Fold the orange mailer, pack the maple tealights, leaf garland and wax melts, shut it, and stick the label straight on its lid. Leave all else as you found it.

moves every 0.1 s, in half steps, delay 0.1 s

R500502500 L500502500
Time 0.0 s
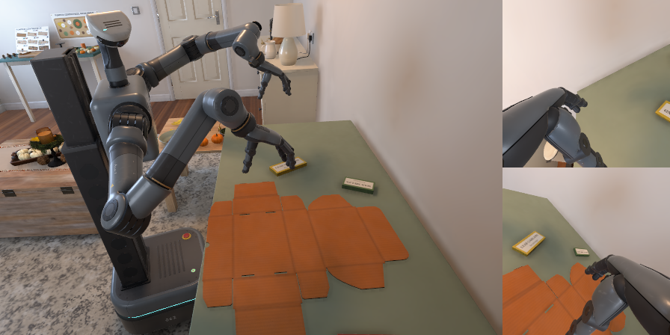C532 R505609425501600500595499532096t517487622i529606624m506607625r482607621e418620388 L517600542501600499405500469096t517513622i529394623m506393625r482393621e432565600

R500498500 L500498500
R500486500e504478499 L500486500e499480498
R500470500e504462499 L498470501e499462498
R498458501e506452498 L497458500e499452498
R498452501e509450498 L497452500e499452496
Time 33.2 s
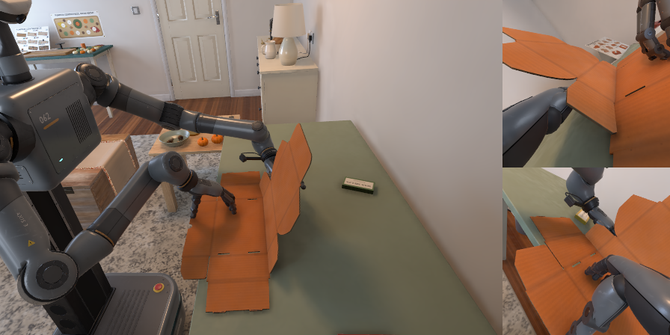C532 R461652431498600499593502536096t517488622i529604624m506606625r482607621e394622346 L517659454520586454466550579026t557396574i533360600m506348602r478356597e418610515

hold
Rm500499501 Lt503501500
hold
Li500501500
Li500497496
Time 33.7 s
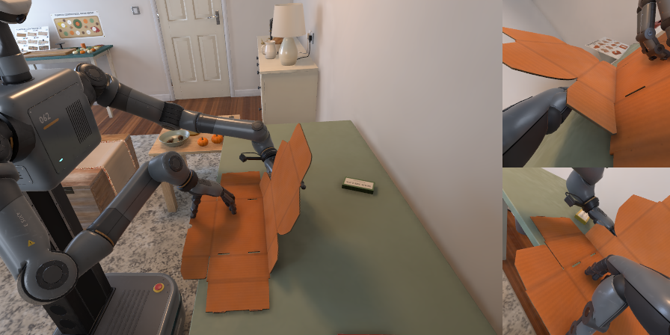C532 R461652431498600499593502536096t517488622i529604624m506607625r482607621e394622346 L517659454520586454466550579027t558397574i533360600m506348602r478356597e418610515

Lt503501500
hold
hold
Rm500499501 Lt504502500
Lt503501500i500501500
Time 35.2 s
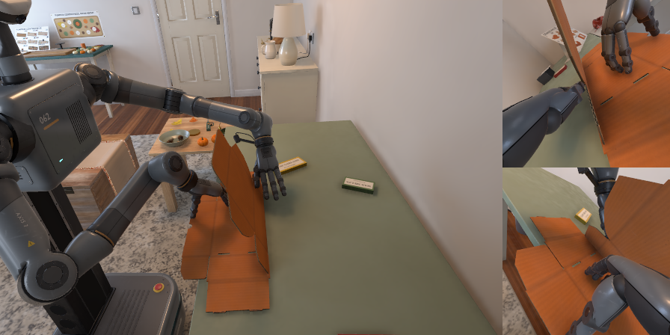C532 R461652431498600499593502537096t517488622i529604624m506607625r482607621e394623346 L503653459505600493483508598026t554396574i533360600m506348602r478356597e421598525

L462526504506490501500
hold
L496514498t511504500
Lt513504500
Lt513505500i500501500
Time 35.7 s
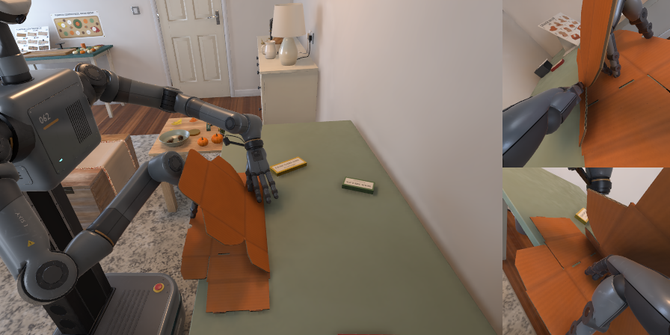C532 R461652431498600499593502536096t517488622i529604624m506607625r482607621e394623346 L497656460504600496476505597024t551395574i533360600m506348602r478356597e416599531

Lt514505500i500497496
L496512498504504500500t513505500
hold
L516504499500508498500t515506499
Rm500501500 L554488497493516495500t517507499
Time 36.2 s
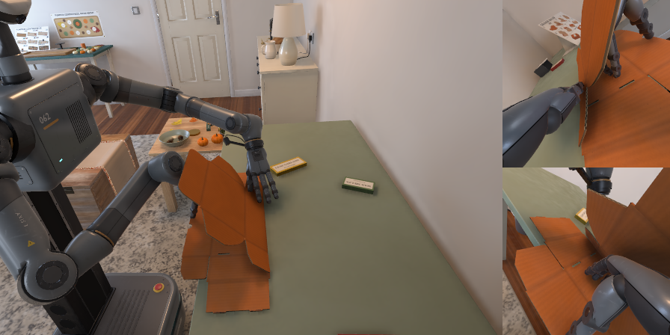C532 R461652431498600499593502536096t517488622i529604624m506607625r482607621e394623346 L497656460503600496476505597025t552395574i533360600m506348602r478356597e416599531

Rm500499500 L572486495479510492500t516506499i500501500
Rm500499500 L561502490463490489500t510505499i500497496
L552526497459476488500t506503499
L555542511462468485500
L551544529475466490500t499499500
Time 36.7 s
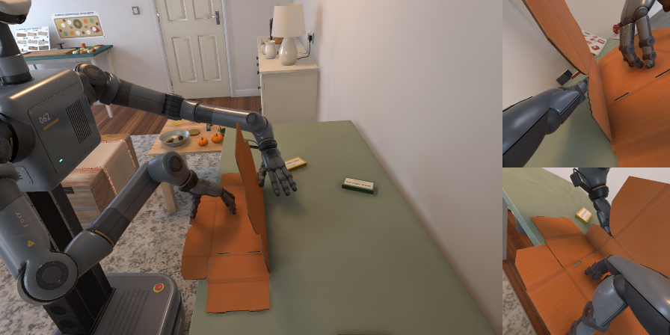C532 R461652431498600499593503536096t517488622i529604624m506607624r482607621e394623346 L513656458513594470472533590032t570402573i533360600m506348602r478356597e420603522

Rm500499501 L535536551494470497500t496498501i500501500e487506513
L513520573508474503500t494497501
L491504595517480508500t493497501i500497496
Rm500500502 L473494603519486510500t493497501
L469486601519490512500t493497500
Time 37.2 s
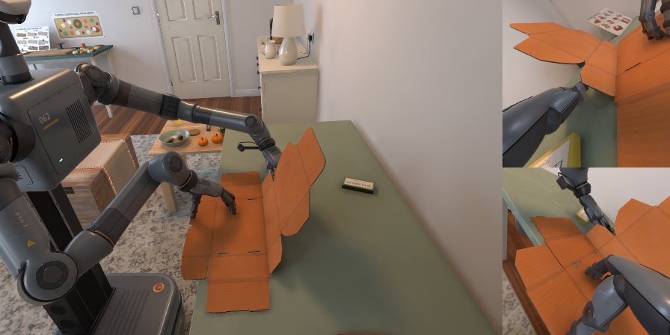C532 R461652431497600499593503536096t517488622i529604624m506607624r482607621e394623346 L517661477519595476451531582028t564399574i533362602m506348602r478356597e415605527

L470478585519498512500t495498500e475454559
L474464563519506510500
L467442537517512510500
L453418514515518511500
L458426500511518509500
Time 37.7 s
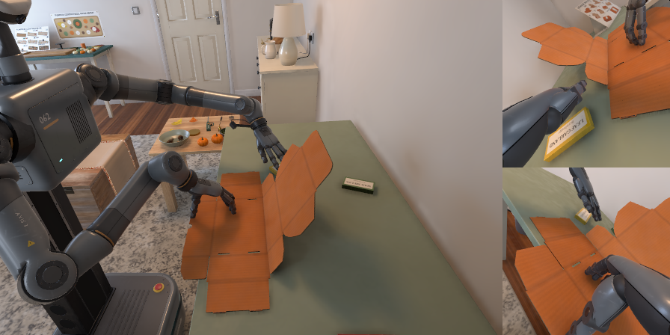C532 R461652431498600499593502536096t517488622i529604624m506607625r482607621e394623346 L506649496509599492452511587027t558397574i533360600m506348602r478356597e408594542

L480464498
Rm500499500 L498494498
hold
L504504498500500500500
hold
